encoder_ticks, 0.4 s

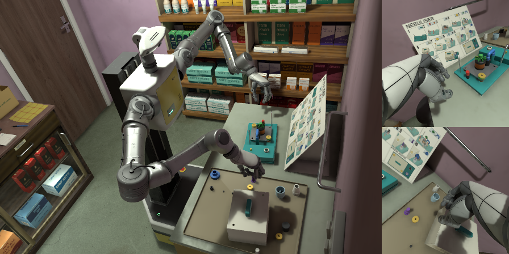R joints 61 81 -68 135 49 -64 71, 578 -269 163, 0 0 -100, 99 14 0, 26, tips 15 29 135, 26 72 135, 7 72 135, -11 43 71. L joints 32 97 -65 138 23 -22 89, 487 292 108, 3 -37 -93, -98 18 -11, 32, tips 15 -27 134, 26 -75 135, 7 -75 135, -11 -44 71. Torso joints 657. Base. Camera 832 -1061 1168, -39 65 -65, 91 37 -18
2743,2966,1278,3581,2609,1317,2858,26,15,29,135,26,72,135,7,72,135,-11,43,71,2410,3156,1313,3619,2307,1793,3061,32,15,-27,134,26,-75,135,7,-75,135,-11,-44,71,657,0,0,2048

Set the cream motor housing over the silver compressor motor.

2698,3071,1272,3494,2672,1475,2719,26,15,29,134,26,72,135,7,72,135,-11,44,71,2403,3148,1314,3613,2296,1792,3063,32,14,-27,134,26,-75,135,7,-75,135,-11,-44,71,661,0,0,2048
